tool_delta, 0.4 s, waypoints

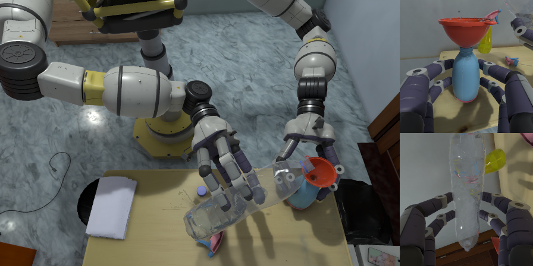R 61 615 190, 34 1 -94, 42 89 16, 69, tips 30 -45 234, 29 50 234, -29 48 234, -29 -44 233. L 267 763 259, -20 26 -94, -98 0 21, 54, tips 30 38 235, 29 -41 234, -29 -53 235, -29 51 234. Camera 843, -6 85 53, 100 7 0

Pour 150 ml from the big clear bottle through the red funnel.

R538479484502502531485t500513497i500476495m500477495r500520495 L500500500501500500485t500495499i500506498m500506499r502496499
